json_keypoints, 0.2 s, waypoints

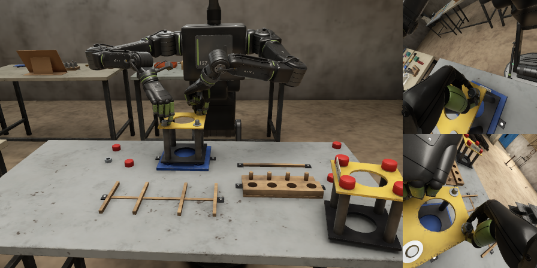R 492 -158 979, 0 0 -100, 72 69 1, 8, tips 11 31 124, 17 64 125, 6 43 65, -9 40 58, -21 40 52. L 384 -48 979, 1 0 -100, 59 81 1, 9, tips 21 -30 124, 16 -64 126, 6 -43 64, -10 -41 57, -21 -41 52. Base. Camera 1504 52 1359, -92 -8 -39, -7 100 -3
{"right": {"points": [491.4, -158.7, 1099.5, 481.9, -167.9, 979.4, 501.9, -148.8, 979.6], "thumb": [10.7, 31.0, 123.5], "index": [16.7, 64.0, 124.5], "middle": [6.4, 43.5, 64.9], "ring": [-9.5, 40.5, 57.8], "little": [-21.3, 40.2, 52.0]}, "left": {"points": [383.2, -48.3, 1098.5, 392.6, -36.6, 978.6, 375.7, -59.8, 978.4], "thumb": [20.6, -29.9, 124.1], "index": [15.6, -63.5, 125.5], "middle": [6.1, -43.5, 64.3], "ring": [-9.7, -41.0, 57.4], "little": [-21.5, -40.6, 52.1]}, "base": [0.0, 0.0, 0.000]}

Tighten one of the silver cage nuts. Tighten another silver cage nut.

{"right": {"points": [491.6, -158.7, 1099.7, 484.8, -165.2, 979.6, 499.4, -151.6, 979.7], "thumb": [21.1, 52.1, 116.5], "index": [17.9, 46.5, 118.5], "middle": [6.4, 43.4, 64.0], "ring": [-9.5, 40.9, 57.3], "little": [-21.0, 40.5, 51.4]}, "left": {"points": [381.9, -47.5, 1098.4, 388.7, -39.0, 978.4, 376.7, -55.1, 978.3], "thumb": [12.6, -49.9, 117.1], "index": [19.3, -41.3, 116.9], "middle": [6.1, -44.0, 63.1], "ring": [-9.7, -41.2, 57.1], "little": [-21.3, -41.2, 51.6]}, "base": [-0.2, 0.2, 0.000]}
